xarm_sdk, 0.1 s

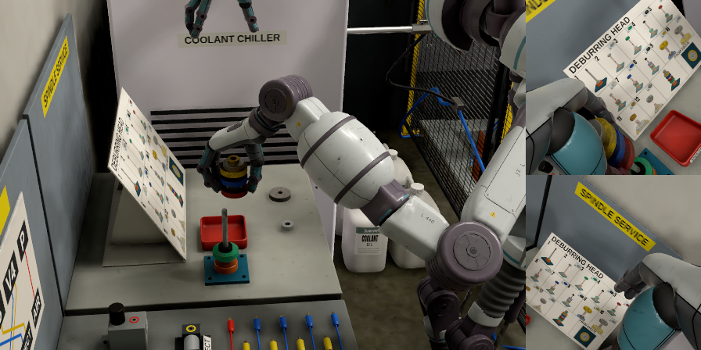R 652 -240 455, 0 0 -100, 100 0 0, 119, tips 21 -14 152, 30 130 154, 6 130 155. L 702 95 230, -1 -1 -100, -88 48 0, 50, tips 22 -21 153, 30 -91 154, 6 -91 155. Camera 960 1407 1033, -21 -84 -51, -97 24 0
right.set_servo_cartesian([651.6, -239.7, 455.2, 179.9, 0.2, 90.1])
right.set_gripper_position(850)
right.move_thumb(21.3, -13.6, 151.9)
right.move_index(30.0, 129.6, 153.6)
right.move_middle(5.7, 130.3, 154.5)
left.set_servo_cartesian([701.8, 95.1, 229.8, 179.9, -0.6, -118.7])
left.set_gripper_position(360)
left.move_thumb(21.7, -20.5, 153.4)
left.move_index(30.0, -91.1, 154.4)
left.move_middle(5.7, -91.4, 154.6)

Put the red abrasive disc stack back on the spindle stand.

right.set_servo_cartesian([651.1, -239.8, 455.4, 179.9, 0.1, 90.1])
left.set_servo_cartesian([719.3, 98.7, 225.2, 180.1, -0.3, -118.6])
left.set_gripper_position(253)
left.move_thumb(22.6, -37.7, 151.0)
left.move_index(29.7, -80.5, 152.4)
left.move_middle(6.0, -84.8, 153.1)
